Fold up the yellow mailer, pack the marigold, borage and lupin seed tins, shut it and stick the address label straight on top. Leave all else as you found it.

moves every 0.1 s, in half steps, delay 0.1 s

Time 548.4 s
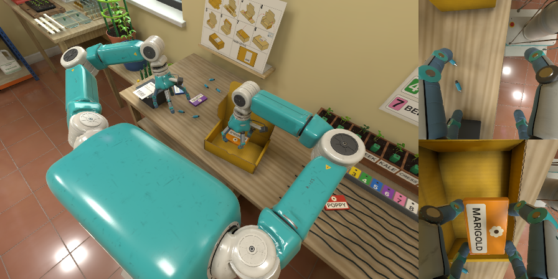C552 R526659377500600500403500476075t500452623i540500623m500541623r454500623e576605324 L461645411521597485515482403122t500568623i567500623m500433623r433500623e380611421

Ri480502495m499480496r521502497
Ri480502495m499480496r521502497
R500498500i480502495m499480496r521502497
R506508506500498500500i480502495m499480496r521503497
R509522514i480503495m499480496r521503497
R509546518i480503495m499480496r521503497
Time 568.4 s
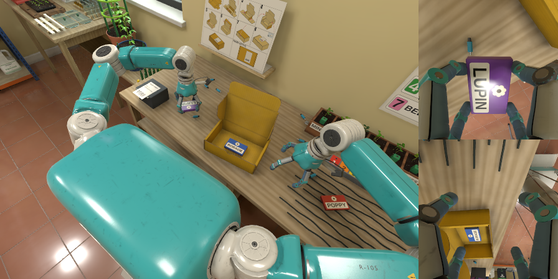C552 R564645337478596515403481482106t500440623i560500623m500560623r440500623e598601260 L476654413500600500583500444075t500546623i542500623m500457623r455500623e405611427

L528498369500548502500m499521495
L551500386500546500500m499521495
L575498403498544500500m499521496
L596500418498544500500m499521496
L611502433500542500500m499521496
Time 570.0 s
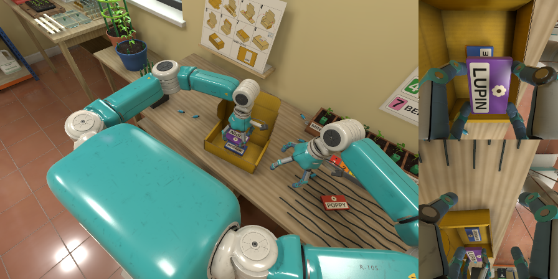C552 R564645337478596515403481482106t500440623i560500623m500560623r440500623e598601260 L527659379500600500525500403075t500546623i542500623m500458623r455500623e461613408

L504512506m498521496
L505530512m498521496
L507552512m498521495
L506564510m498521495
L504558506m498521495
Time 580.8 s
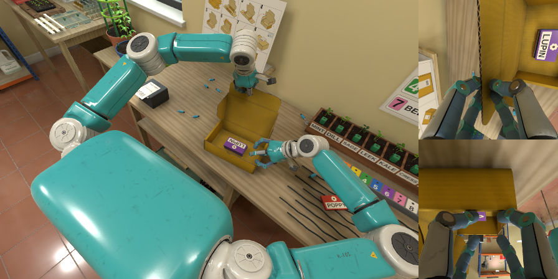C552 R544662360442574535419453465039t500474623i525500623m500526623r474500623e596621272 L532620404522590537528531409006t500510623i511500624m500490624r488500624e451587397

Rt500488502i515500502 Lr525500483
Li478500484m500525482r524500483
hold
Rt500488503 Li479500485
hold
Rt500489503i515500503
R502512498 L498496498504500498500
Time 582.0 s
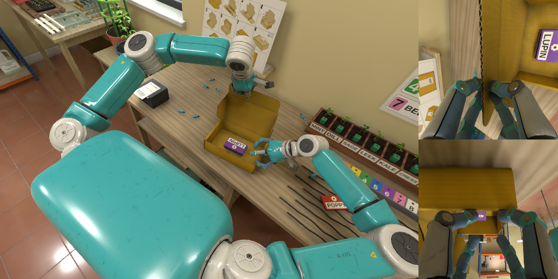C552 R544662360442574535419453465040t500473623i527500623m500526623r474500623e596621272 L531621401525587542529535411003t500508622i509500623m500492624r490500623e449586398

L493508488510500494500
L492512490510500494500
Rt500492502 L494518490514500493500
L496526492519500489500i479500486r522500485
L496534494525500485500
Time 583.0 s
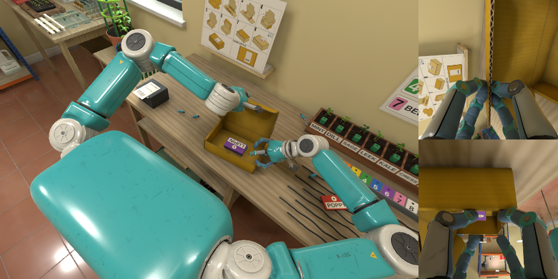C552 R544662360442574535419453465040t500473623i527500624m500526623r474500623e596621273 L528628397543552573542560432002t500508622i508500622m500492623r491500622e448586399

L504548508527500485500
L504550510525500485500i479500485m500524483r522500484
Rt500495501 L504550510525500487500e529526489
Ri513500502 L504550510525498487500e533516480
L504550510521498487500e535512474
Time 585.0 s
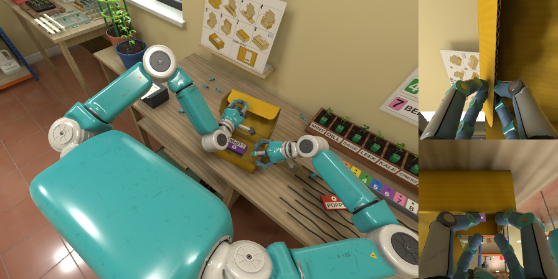C552 R544663360443574534419453466026t500479621i520500621m500519621r481500621e596621273 L531637402551500586561571463005t500510623i508500622m500492623r490500623e461590389

Rt500493503i508500503m500509503r491500503 L492520492481500513500e496480492
Rt500490503 L487512483471500519500e484466497
Rt500488503 L485504477463500522500
Rt500489503i507500502 L483502477461500524500
Rt500489503i507500502 L485500477461500524500
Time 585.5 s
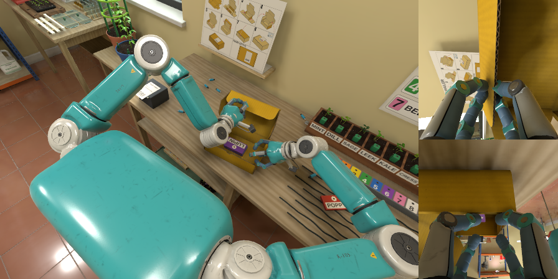C552 R544663360442574534419453465034t500478621i522500622m500526623r475500623e596621272 L529634398550521584553569451005t500510623i508500622m500492623r490500623e456580388

Rt500488504i508500502r499500500 L485500479465500522500
Rt500488504i508500502 L489500483467500520500
Rt500488504i508500502 L492498490467500518500
Rt500487504i508500502 L496496496467500518500
Ri509500502 L498494500469500519500
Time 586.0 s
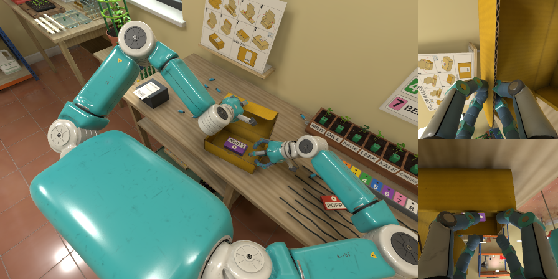C552 R544663360442574535419453465036t500476622i524500623m500526623r474500623e596621272 L526630394545547576544562435004t500509623i508500622m500492623r491500623e449575391

Rt500487503 L500494502473500517500
Rt500486503i509500502 L502496504477500513500
Ri509500502 L502500502484500509500
Rt500486503i509500502
Rt500486503i509500502
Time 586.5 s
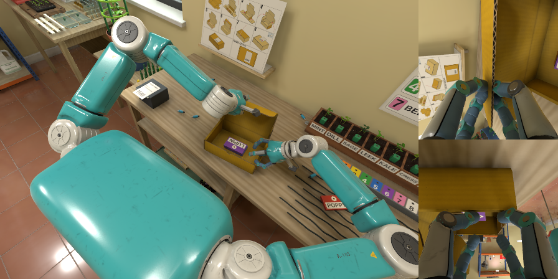C552 R544663360442574535419453465037t500475623i525500623m500526623r474500623e596621272 L526627394541560568539556427004t500509623i508500622m500492623r491500623e446574393

hold
Rt500485503i509500502
R506506498t500477501i518500501m500508500r492500500 Lt500492495i489500493m500513492r511500493
R506502498t500467499i527500499m500515500r486500500 Lt500499500i499500500m500501500r501500500
R506494498t500466498i528500499 L500508500t500502500i502500500m500498500r499500500
R506488496t500470498i524500498m500509500r491500500 L496502498t500503500i503500500m500497500r497500500
R512482499t500477498i518500499 L489490487498498502500t500503499i504500499m500496499r496500499
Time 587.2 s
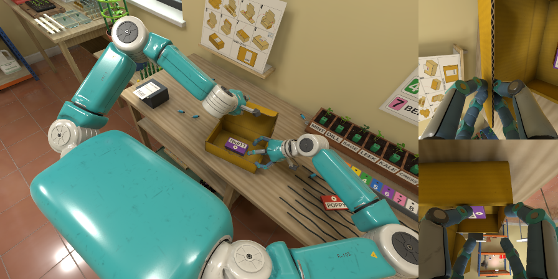C552 R544660361442574535419453465068t500457622i544500623m500538623r462500623e596620273 L526628393541561568538556426007t500511623i510500622m500490623r489500623e446574393

R520472501498500506500t500484498i501500500 L481474473t500507500i508500500m500491500r492500500
R534460506497496512500t500494499i489500501 L467466472490502500500t500515500i517500500m500483500r482500499
R550452510497492516500t500512502i486500501 L449468488472510499500t500522500i523500501m500476501r477500500
R559448515497490520500t500519503 L429476513450516498500t500522500i523500501m500476500r477500500
R565446515497490522500t500517502i494500500e495498528 L412484534432522497500t500515500e340536587
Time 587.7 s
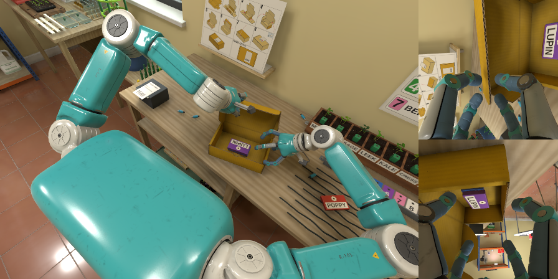C552 R551653362436570531424447464085t500441621i547500623m500540623r460500623e596620274 L519622389543567560536548420036t500525623i524500622m500476623r475500622e438570396

R565448515499490522500t500510500e492496536 L414494548422526492500m500491500e332562578
R563448517499490520500 L429500555420528490500t500503500i504500500
R551454524497492518500t500502500 L463510560424528488500
R532460534499496512500 L503524568431526487500
R512468545500498506500 L527534573433524485500
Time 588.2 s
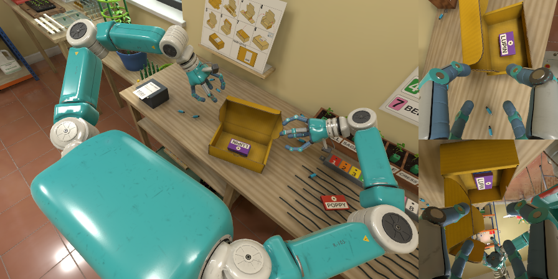C552 R568638367421557523439432458068t500459623i541500623m500540623r460500623e593619285 L501622400555583494515482403068t500541623i540500623m500460623r460500623e401588414

R496474552 L533538574435522485500
R488480549 L529534561443520485500
R490484536 L522526543459514488500
R493490518 L513512523476508491500
L504502506
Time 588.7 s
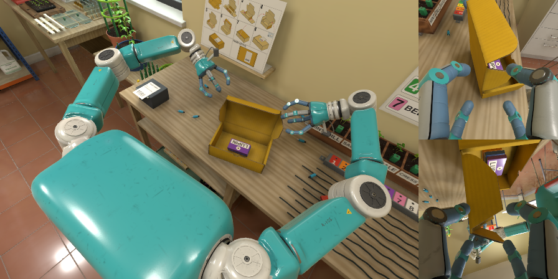C552 R568632380419555522442431458068t500459623i541500623m500540623r460500623e586616300 L508631416559557443493433426068t500541623i540500623m500460623r459500623e410612420

hold
hold
hold
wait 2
R500498498500500502500
hold
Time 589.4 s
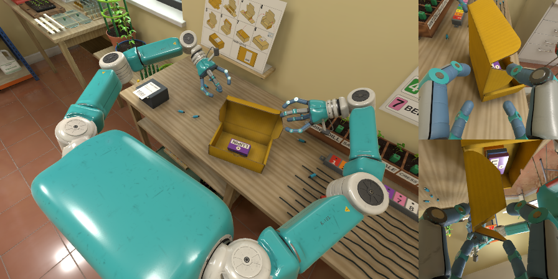C552 R567632380419555522441431458068t500459623i541500623m500540623r460500623e586616301 L508632417559554440491431429068t500541623i540500623m500460623r459500623e412614420

hold
hold
R498496506 L500496494500498500500
R499496514 L501494486500494500500
R499494522 L501494478500488500500
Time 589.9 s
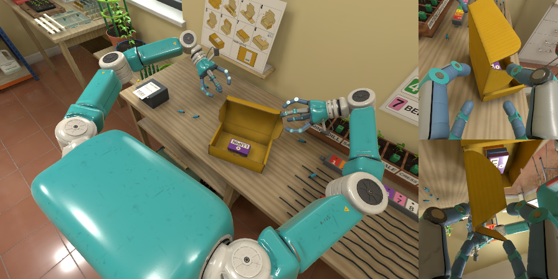C552 R568632381419554522442430458068t500459623i541500623m500540623r460500623e585616302 L509632417559554440491431429068t500541623i540500623m500460623r459500623e412614420

R499492526502498498500 L501494472500484500500
R495496524 L507494474500486500500
R491502516 L515494477500492500500
R492508508 L523498481
R490512502 L527502483
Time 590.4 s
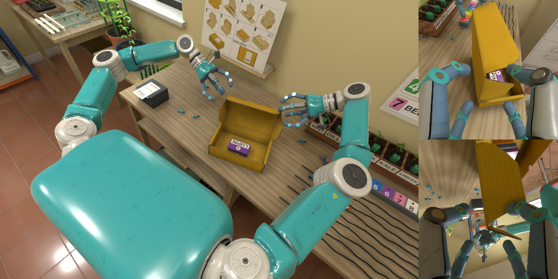C552 R567632387419554522442431457068t500459623i541500623m500540623r460500623e580615310 L511631411565554447499431428068t500541623i540500623m500460623r459500623e407613420

R486510497 L523506483500498500500
R480506497 L521512479
R474504497502498500500e511502486 L517514479502502500500
R470504495502494498500 L513516477504506498500
R473504485506484494500m500499500 L505514470508512496500e510498498
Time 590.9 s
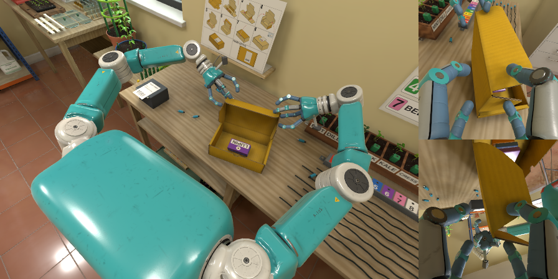C552 R563634387419554522442431456068t500459623i541500623m500541623r460500623e582617308 L517634406565555448500431428068t500541623i540500623m500460623r459500623e412614420

R473506477508476492500 L498512466510518496500e508496498
R479504477508476494500 L495506470510518496500r501500501e510504500
R485504483506482496500 L497504478508514498500e508506498
R492500492504490498500 L498498490
R494494494502496498500 L498492494
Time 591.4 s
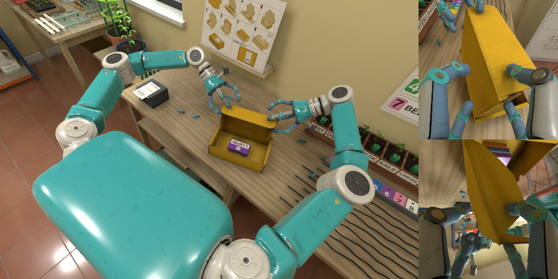C552 R557636382418557510449437442068t500459623i541500623m500541623r459500623e582616307 L518637399559557443487437423068t500541623i540500623m500460623r459500623e415613420

hold
Rm500498500 Lr501500500
Ri499500501
hold
L498498498500502500500
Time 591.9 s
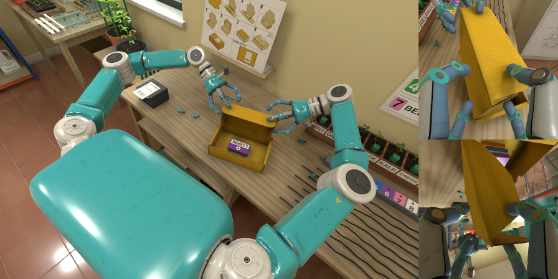C552 R556636382419557510449437441068t500459623i541500623m500541623r459500623e582617307 L517637399559558443487437423068t500541623i540500623m500460623r459500624e415614420

R494500494502494496500i499500500 L498500492504506500500
R489504487504486494500 L497504484506510500500
R483510479510478490500 L493508474512516499500
R477514471515472487500 L492514466518520497500r501500499
R478516465521474485500 L490516461526516493500
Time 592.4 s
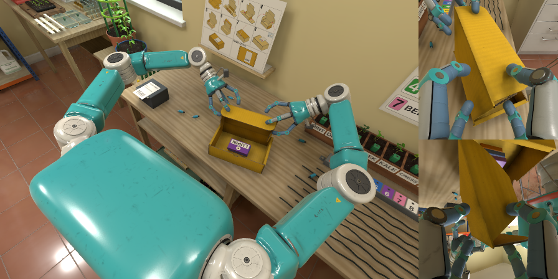C552 R555638379420560504452442434068t500459623i540500624m500541623r459500623e582617307 L516639396555560442481441421068t500541623i540500623m500460623r459500624e416614420

R480516465529480485500 L488516461531510489500
R484516465535488484500 L486516463535504486500
R484520465539494484500i500500499e535510428 L486520465537500484500
R486522465541498486500m500499499 L486522467539498482500
R488522467541500486500 L485522469541496480500
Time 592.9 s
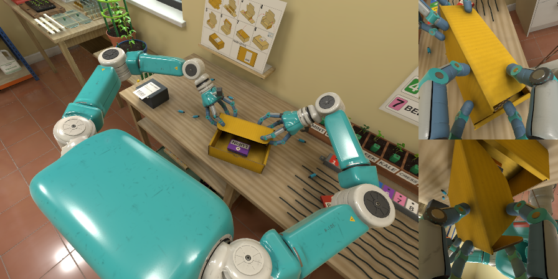C552 R550644370429570511457470415068t500459623i541500623m500541623r459500623e590620293 L513645387557570457470469410068t500541623i541500623m500460623r459500623e412609420

R489524469543504484500r501500500 L485526473541494480500r500500501
R489524471543506486500 L485526475539494480500
R491520478535504490500i499500500m500499500r502500500 L489520479531494483500
R493512486522504491500 L495512486523496489500
R494504492512502495500e503496478 L498506494512498495500
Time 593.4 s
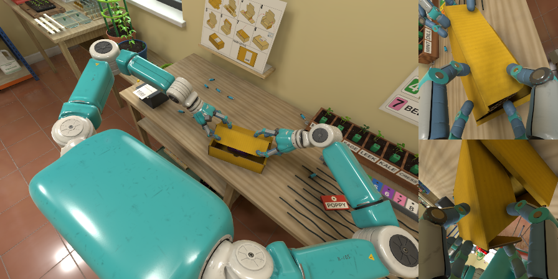C552 R548651364439569539453508412068t500459623i541500623m500540622r458500623e595625273 L510651380571569485472508404068t500541623i541500623m500460623r459500624e408603419

Rm500499501
Ri499500501m500500501 Lr501500499
hold
R500498500t500497500i502500501m500504500r498500499 Lt500503500i504500500m500496500r497500499
R502502500498498504500t500491500i509500500m500509500r491500499 L498502500496502498500t500510500i509500500m500491500r490500500
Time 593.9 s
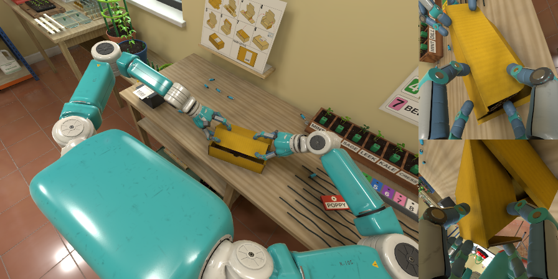C552 R547651363441568544452514413068t500459623i541500624m500540623r459500623e596624270 L510652380572568489473513405068t500541623i541500623m500459623r459500623e409604419

R504508502496494510500i510500500r490500500 L498506504492504496500t500511500r491500500
R506512504495492514500i507500500m500507500r491500500 L498510508488506493500t500508500r494500500e480512503
R508514504495490518500i502500499m500505499r497500500 L496512510484510491500t500501500e478512501
R510516504495490518500m500503500 L496514510482510491500
R508516504493492516500r501500500 L498514510484506493500t500498500
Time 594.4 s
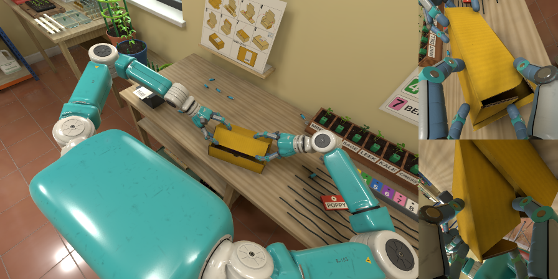C552 R549655364429561536458504410088t500450623i550500623m500552623r449500623e595630273 L509655381575561476467504406087t500551623i550500623m500451623r450500623e404608420

R504512506492508504500 L502512508492490504500t500498500
R500508508491526488500m500498500 L506510504501474516500t500497500
R496506510489538477500t500501500m500497500 L510506502507462522500
R495504512489544475500i503500501 L512506503509456524500
R498502510491542482500m500496500 L510504504507456520500t500497500r497500501
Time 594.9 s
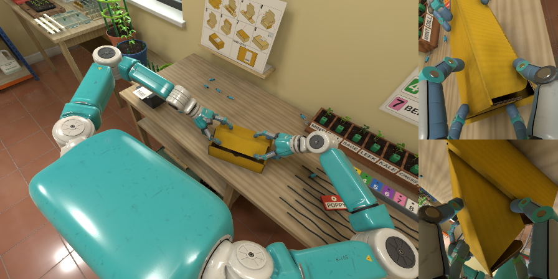C552 R549657366442569543441501419089t500450623i547500623m500552623r450500623e595628273 L511658383572569490486501401087t500551623i550500623m500450623r453500623e408609420

R498502508493538486500i504500501e502460500 L508504506505460516500r496500501
R500502508494530490500i505500500m500496500 L504502506503468512500t500497500e543488490
R500500506496522494500 L504502506502476508500r495500500
R500500504498512498500i506500500 L502502504500486504500m500501500r494500500
Ri506500500m500497501
